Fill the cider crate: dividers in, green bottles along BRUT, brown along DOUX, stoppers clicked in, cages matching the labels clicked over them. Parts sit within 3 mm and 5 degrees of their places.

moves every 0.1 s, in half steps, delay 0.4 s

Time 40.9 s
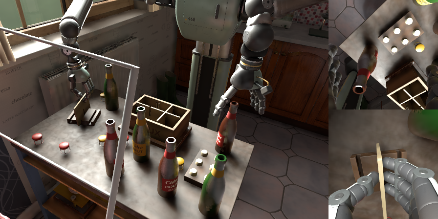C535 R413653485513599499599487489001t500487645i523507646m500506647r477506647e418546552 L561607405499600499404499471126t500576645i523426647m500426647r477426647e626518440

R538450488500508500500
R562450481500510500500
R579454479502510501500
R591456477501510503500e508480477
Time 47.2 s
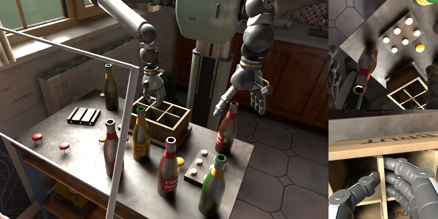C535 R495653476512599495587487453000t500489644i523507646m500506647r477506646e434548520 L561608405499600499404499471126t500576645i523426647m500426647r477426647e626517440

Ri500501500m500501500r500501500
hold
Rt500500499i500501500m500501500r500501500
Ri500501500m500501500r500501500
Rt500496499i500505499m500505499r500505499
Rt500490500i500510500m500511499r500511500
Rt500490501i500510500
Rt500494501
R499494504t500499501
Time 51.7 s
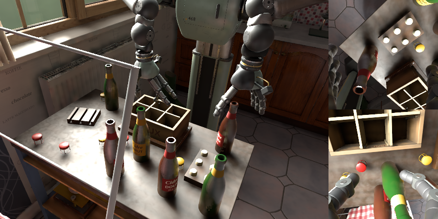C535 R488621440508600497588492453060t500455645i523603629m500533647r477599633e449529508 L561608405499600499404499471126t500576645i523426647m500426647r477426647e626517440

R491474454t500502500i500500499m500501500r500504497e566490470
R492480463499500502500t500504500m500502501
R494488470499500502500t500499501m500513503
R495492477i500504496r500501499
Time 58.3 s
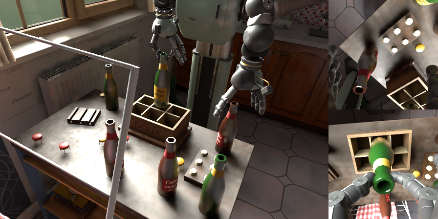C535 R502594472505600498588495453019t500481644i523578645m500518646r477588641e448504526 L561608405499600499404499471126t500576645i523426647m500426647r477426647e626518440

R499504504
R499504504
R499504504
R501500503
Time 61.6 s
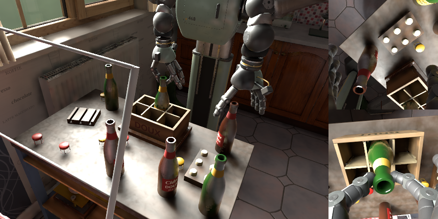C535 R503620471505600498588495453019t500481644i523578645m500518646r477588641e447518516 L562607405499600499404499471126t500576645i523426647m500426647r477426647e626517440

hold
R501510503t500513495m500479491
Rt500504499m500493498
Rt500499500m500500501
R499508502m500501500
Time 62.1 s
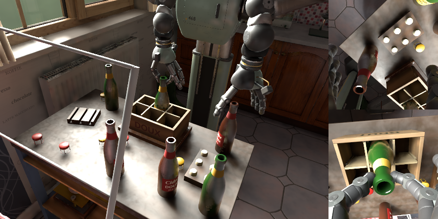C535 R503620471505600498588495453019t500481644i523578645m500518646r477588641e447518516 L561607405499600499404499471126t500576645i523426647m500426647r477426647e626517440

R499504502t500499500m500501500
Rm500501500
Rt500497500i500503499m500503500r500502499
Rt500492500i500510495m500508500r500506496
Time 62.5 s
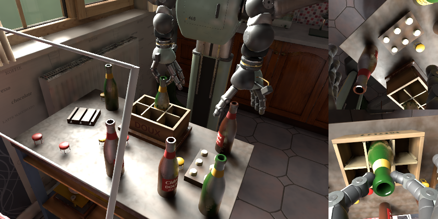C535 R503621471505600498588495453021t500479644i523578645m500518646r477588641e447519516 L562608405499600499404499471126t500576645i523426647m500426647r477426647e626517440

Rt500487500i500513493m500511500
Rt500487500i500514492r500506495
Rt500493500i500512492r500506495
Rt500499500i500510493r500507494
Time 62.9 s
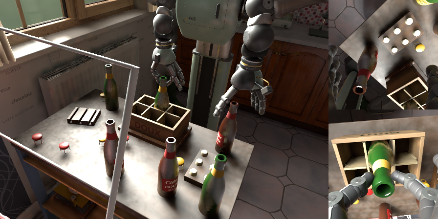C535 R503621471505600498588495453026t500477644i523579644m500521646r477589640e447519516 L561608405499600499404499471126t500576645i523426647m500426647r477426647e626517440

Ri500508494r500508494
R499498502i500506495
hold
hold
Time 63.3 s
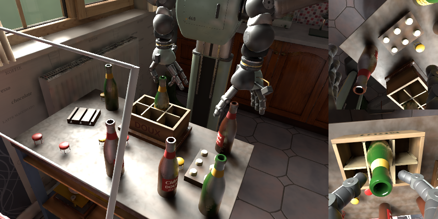C535 R503621471505600498588495453047t500466644i523595635m500530646r477596635e447519516 L562608405499600499404499471126t500576645i523426647m500426647r477426647e626517440

Ri500503497r500502498
hold
R499488502
R499472502
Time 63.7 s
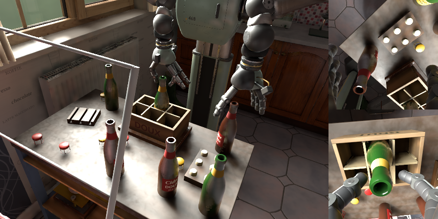C535 R503621471505600498588495453046t500467645i523600631m500531646r477601631e447519516 L562608405499600499404499471126t500576645i523426647m500426647r477426647e626517440

R499460502e504476512
R499458504i500503497e506472513
R495464496499500502500
R488474481497500503500
R476484460495500502500
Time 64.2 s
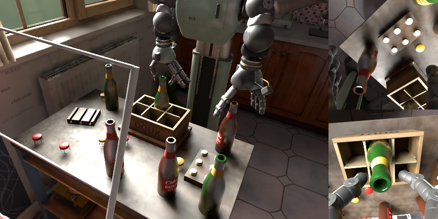C535 R503619471505600498588495453046t500467645i523601631m500531646r477601631e447518516 L561608405499600499404499471126t500576645i523426647m500426647r477426647e626517440

R462490438493502502500
R455496423492500504500
R450498414492500506500e520504479
R448496412490500505500e525504477
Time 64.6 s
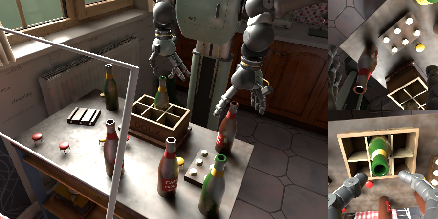C535 R502612470504600498588496453046t500467645i523601631m500531646r477601631e448513518 L562607405499600499404499471126t500576645i523426647m500426647r477426647e626517440

R450494413490500505500e523508476
R450496413490500505500e525514471
R448498412487500506500e528516468
R448498412487500506500e533520467
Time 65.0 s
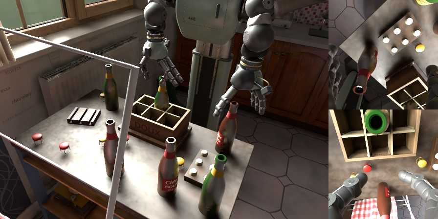C535 R492610452501600492588495453046t500467645i523601631m500531646r477601631e450513516 L561608405499600499404499471126t500576645i523426647m500426647r477426647e626517440

R448498412487500506500e536526464
R448498412490500505500e542532460
R448498412490500505500e550536454
R451500415490500505500
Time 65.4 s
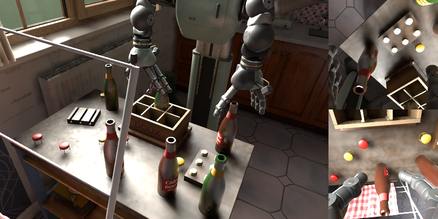C535 R481610432498599485588495453046t500467645i523601631m500531646r477601631e456515510 L562607405499600499404499471126t500576645i523426647m500426647r477426647e626517440

R454502425490500505500
R467506444492500504500e549558462
R478512467492500504500e533548473
R488512485e518532485
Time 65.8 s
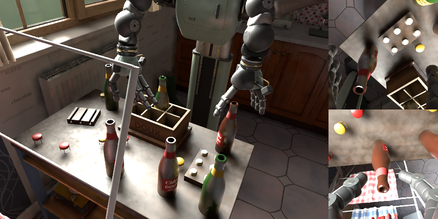C535 R471610414495598479589495454046t500467645i523601631m500531646r477601631e465521501 L562607405499600499404499471126t500576645i523426647m500426647r477426647e626517440

R494504498e509518493
hold
hold
hold
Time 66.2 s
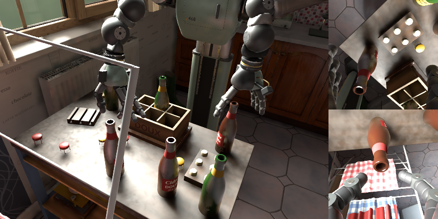C535 R462611398492596473589495454046t500467645i523601631m500531646r477601631e474531494 L562608405499600499404499471126t500576645i523426647m500426647r477426647e626517440

R500514506499500502500t500503500i500502498m500497500r500502498
R499528508t500506500m500494500
R499536508t500510500m500490500
R500536506t500511500m500489500r500502498
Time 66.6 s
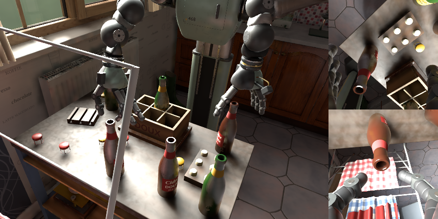C535 R462612397491596472589495454046t500467645i523601631m500531646r477601631e475532494 L562607405499600499404499471126t500576645i523426647m500426647r477426647e626517440

R500534506t500511500m500489500e498536493
R500530506t500501500m500498500
R500520506t500506498i500501499m500489496r500500499
Rt500512495i500498502m500479491r500497502
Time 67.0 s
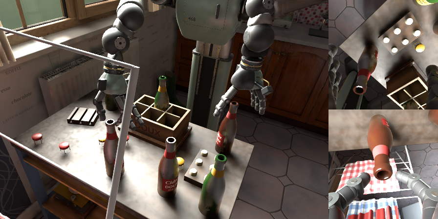C535 R461617397490596472589496454037t500471645i523600632m500526646r477601631e473535493 L562608405499600499404499471126t500576645i523426647m500426647r477426647e626517440

Rt500516493i500495504m500475488r500495504
Ri500493505r500495504
Rt500517493i500493505m500474488r500496503
Rt500517494i500493505r500497502
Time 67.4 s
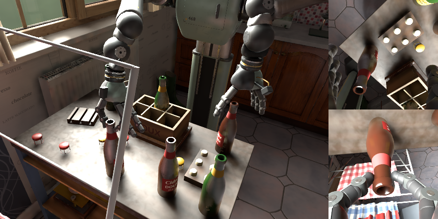C535 R462624397490596472589496455022t500478644i523599632m500518646r477599633e472539493 L562608405499600499404499471126t500576645i523426647m500426647r477426647e626517440

Ri500493504
Rm500475489
Ri500496502r500498501
Ri500495503r500497502
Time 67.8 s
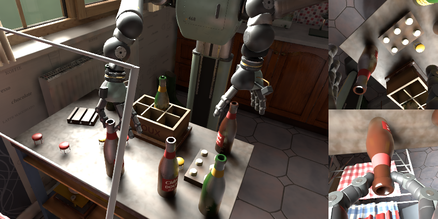C535 R462624397490596472589496454020t500480644i523592638m500517645r477591639e472539493 L562608405499600499404499471126t500576645i523426647m500426647r477426647e626517440

R498496506i500494503m500474488r500497502
hold
hold
R500496506i500498501
hold
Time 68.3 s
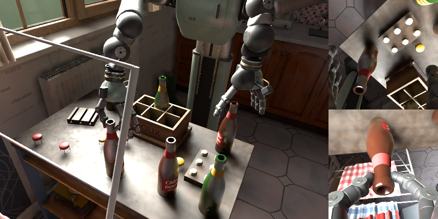C535 R462624398490596472589496454020t500480644i523585642m500517646r477588640e472539493 L562608405499600499404499471126t500576645i523426647m500426647r477426647e626517440

hold
R500480506
R499464508
R502450511
R505448521
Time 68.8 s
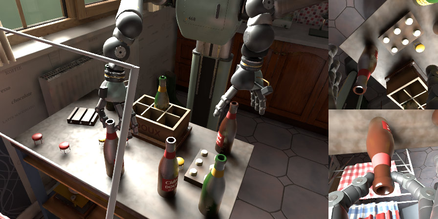C535 R462624398490596472589496454020t500480644i523579645m500517646r477586642e472539493 L562608405499600499404499471126t500576645i523426647m500426647r477426647e626517440

R505446534
R507444545
R510444556
R513448564
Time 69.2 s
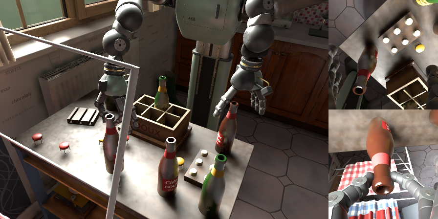C535 R462617398490596472589496455020t500479644i523578645m500517646r477586642e471536494 L561608405499600499404499471126t500576645i523426647m500426647r477426647e627517440

R516450576e453454549
R519450583e456454552
R520448588e458460553
R519450590e462466553
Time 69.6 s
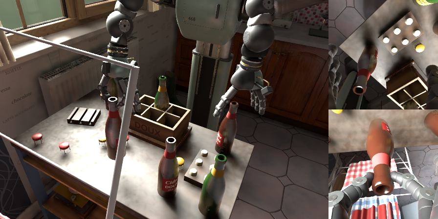C535 R464607408490595472589496454020t500479644i523578645m500517646r477586642e462526501 L561608405499600499404499471126t500576645i523426647m500426647r477426647e627517440

R519454590e467470552
R519460590e471470551
R521468590e479462554
R521480590e482468551
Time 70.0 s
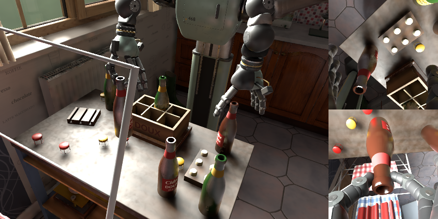C535 R468597425490595472589496454020t500479644i523578645m500517646r477586642e451516514 L562607405499600499404499471126t500576645i523426647m500426647r477426647e627517440

R519488583e480482544
R516494576e480492538
R513496564e485496531
R511496553e488498523
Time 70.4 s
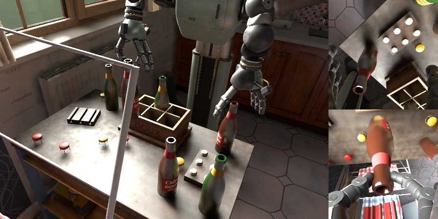C535 R472590444490595472589496454020t500479644i523578645m500517646r477586642e444508527 L561607405499600499404499471126t500576645i523426647m500426647r477426647e627517440

R509500541t500518493i500499500m500476489e493500514
R508506531e494504506
R506512519e496508499
R503514510e498508493
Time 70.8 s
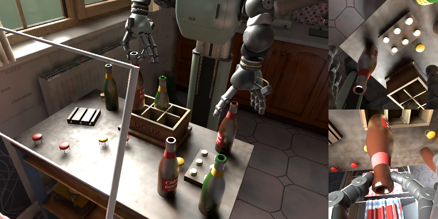C535 R476590459490596472589496454020t500479644i523578645m500517646r477586642e439505536 L561608405499600499404499471126t500576645i523426647m500426647r477426647e626517440

R500508506e500506494
R501498504e501502496
Re503500497
hold
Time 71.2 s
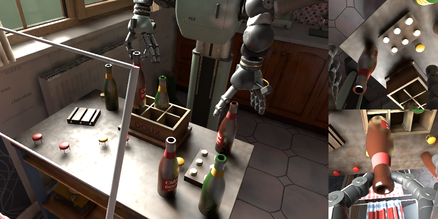C535 R477593464491596472589496454020t500480644i523577645m500517646r477586642e437506539 L561608405499600499404499471126t500576645i523426647m500426647r477426647e626517440

hold
hold
R501496503
R502496501
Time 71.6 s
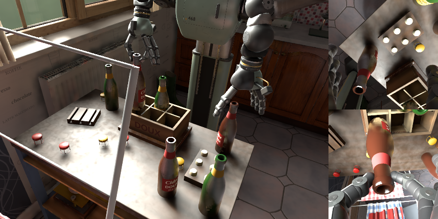C535 R477594464491596473589496454020t500480644i523577645m500517646r477586642e437507539 L561608405499600499404499471126t500576645i523426647m500426647r477426647e626517440

hold
hold
hold
R501496504
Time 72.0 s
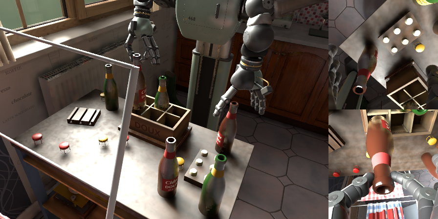C535 R477594464491596473589496454020t500480644i523577645m500517646r477586642e437507539 L561608405499600499404499471126t500576645i523426647m500426647r477426647e626517440

R501500504
R501502504
R501504504
R501504503499500502500
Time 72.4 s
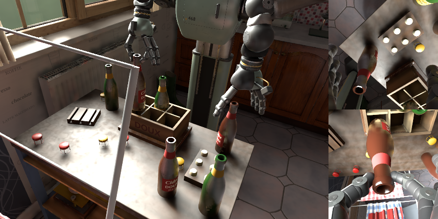C535 R477594464491596472589496454020t500480644i523577645m500517646r477586642e437507538 L561608405499600499404499471126t500576645i523426647m500426647r477426647e626517440

R501504503
R501502504
R501502504
R501502504
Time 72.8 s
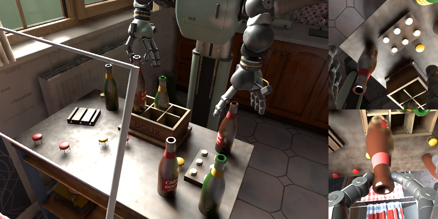C535 R477596464491596473589496454020t500480644i523577645m500517646r477586642e437508538 L561608405499600499404499471126t500576645i523426647m500426647r477426647e626517440

R501504503
R501502503
hold
hold
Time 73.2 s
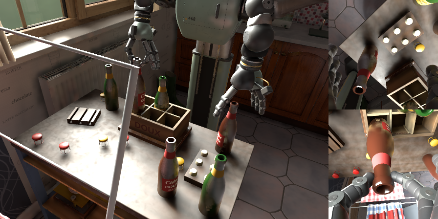C535 R477598464490596473589496454020t500480644i523577645m500517646r477586642e437509537 L561608405499600499404499471126t500576645i523426647m500426647r477426647e626517440

hold
R502518505
R503544503
R501562503e496532475
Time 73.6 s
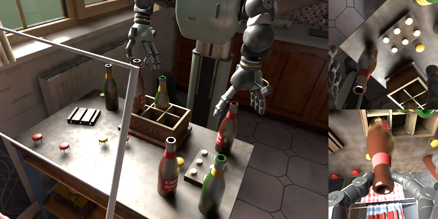C535 R477600464490596473589496454020t500480644i523577645m500517646r477586642e437509536 L561608405499600499404499471126t500576645i523426647m500426647r477426647e626517440

R501566503e496534475
R502554505e497530480
R502536505e498522487
R501520504e499514491
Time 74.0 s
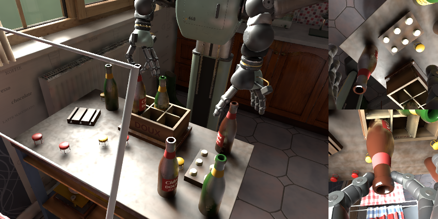C535 R477605464490596473589496454019t500480644i523577645m500517646r477586642e436512534 L561607405499600499404499471126t500576645i523426647m500426647r477426647e626517440

R501510504e500510494
R501504503e499508496
R501504504e499508496
Re501504498
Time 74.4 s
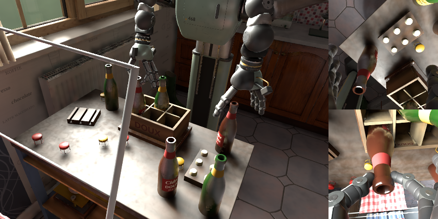C535 R477619464490596473589496454020t500480644i523577645m500517646r477586642e435518530 L561608405499600499404499471126t500576645i523426647m500426647r477426647e626517440

R501500504
hold
hold
R502496501
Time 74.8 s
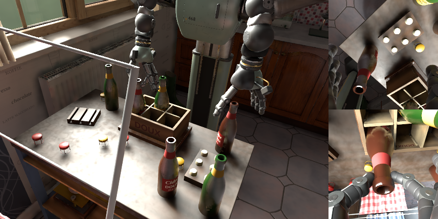C535 R477621464490596472589496454019t500480644i523577645m500517646r477586642e435520529 L561607405499600499404499471126t500576645i523426647m500426647r477426647e626517440

R504494501
R503490499
R500486500
hold
hold
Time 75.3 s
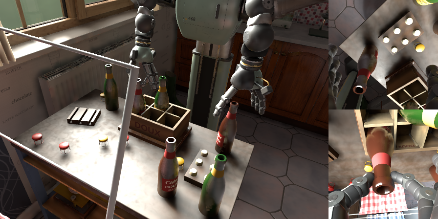C535 R477621464490596472589496454019t500480644i523577645m500517646r477586642e435520529 L561607405499600499404499471126t500576645i523426647m500426647r477426647e626518440

R501498503
R500502500
R499506502
R499504502
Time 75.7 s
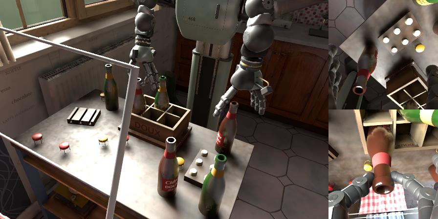C535 R478620464490596473589496454019t500480644i523577645m500517646r477586642e435520529 L561608405499600499404499471126t500576645i523426647m500426647r477426647e626518440

R501504504
hold
hold
hold
